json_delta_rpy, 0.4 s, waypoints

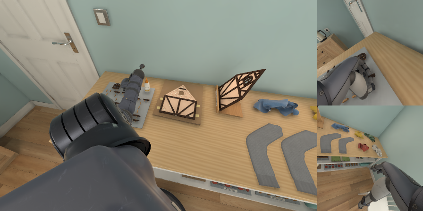R 324 -487 409, 0 0 -100, 100 0 0, 96, tips 15 -12 123, 21 106 124, 4 106 125, -13 107 122, -28 104 102. L 328 761 4, 12 16 -98, 60 -80 -5, 0, tips 17 -34 106, 19 -55 108, 7 -43 72, -10 -40 64, -22 -39 58. Base. Head 55 50. Camera 94 63 652, 37 52 -77, 82 -58 0

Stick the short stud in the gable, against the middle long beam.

{"right": {"position": {"x": 0.0, "y": 0.0, "z": 0.1}}, "left": {"position": {"x": -0.1, "y": -0.3, "z": 1.4}, "thumb": {"thumb_x": 1.0, "thumb_y": -3.0, "thumb_z": -0.6}, "index": {"index_x": 0.9, "index_y": 3.1, "index_z": -0.5}, "middle": {"middle_x": 0.0, "middle_y": 0.0, "middle_z": -4.0}, "ring": {"ring_x": 0.0, "ring_y": -0.9, "ring_z": -3.0}, "little": {"little_x": 0.9, "little_y": -1.0, "little_z": -3.2}}, "head": {"pan": -0.1, "tilt": 0.0}}
